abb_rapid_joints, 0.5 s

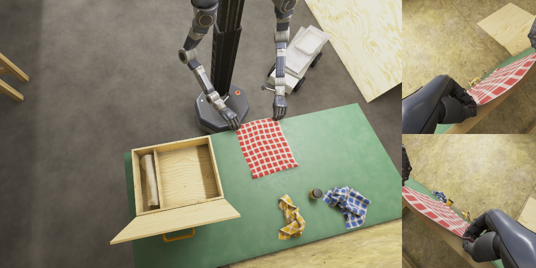R joints 97 17 -122 70 7 23 8, 516 -110 854, 69 28 -67, 62 26 74, 0, tips 15 44 123, 21 57 125, 4 59 125, -12 53 121, -28 55 109. L joints 99 18 -121 70 0 25 16, 518 133 857, 69 -28 -66, -62 25 -75, 0, tips 15 -41 126, 21 -54 127, 3 -56 127, -13 -49 122, -28 -49 109. Torso joints 697. Base. Camera 1000 -457 2060, -38 9 -92, 24 97 0
T_ROB_R: MoveAbsJ [97.0,16.8,-122.3,70.0,6.9,23.5,8.0], vmax, fine, tool0;
T_ROB_R: g_MoveTo 0.0;
T_ROB_R: Set_thumb [14.9,44.0,122.5];
T_ROB_R: Set_index [21.4,57.4,125.3];
T_ROB_R: Set_middle [4.0,58.8,125.4];
T_ROB_R: Set_ring [-11.8,53.3,121.1];
T_ROB_R: Set_little [-27.6,54.9,109.2];
T_ROB_L: MoveAbsJ [99.4,17.9,-121.2,70.1,-0.2,24.8,15.5], vmax, fine, tool0;
T_ROB_L: g_MoveTo 0.0;
T_ROB_L: Set_thumb [14.5,-40.6,125.8];
T_ROB_L: Set_index [21.3,-54.0,126.7];
T_ROB_L: Set_middle [2.9,-56.2,127.3];
T_ROB_L: Set_ring [-12.8,-48.8,121.7];
T_ROB_L: Set_little [-27.8,-49.1,109.5];
Set_torso [697.2];
Set_base [0.0,0.0,0.0];

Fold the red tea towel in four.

T_ROB_R: MoveAbsJ [95.5,18.5,-122.9,71.6,12.6,22.5,4.3], vmax, fine, tool0;
T_ROB_R: Set_thumb [16.7,52.0,119.6];
T_ROB_R: Set_index [20.7,49.8,123.4];
T_ROB_R: Set_middle [4.2,54.0,124.2];
T_ROB_R: Set_ring [-11.9,52.3,121.1];
T_ROB_R: Set_little [-27.6,53.9,109.2];
T_ROB_L: MoveAbsJ [97.4,19.7,-121.6,71.3,5.9,23.7,11.6], vmax, fine, tool0;
T_ROB_L: Set_thumb [16.6,-57.7,120.8];
T_ROB_L: Set_index [20.3,-41.0,122.7];
T_ROB_L: Set_middle [3.8,-48.3,124.1];
T_ROB_L: Set_ring [-12.6,-48.0,121.4];
T_ROB_L: Set_little [-27.5,-49.6,109.4];
Set_base [0.0,0.1,0.0];
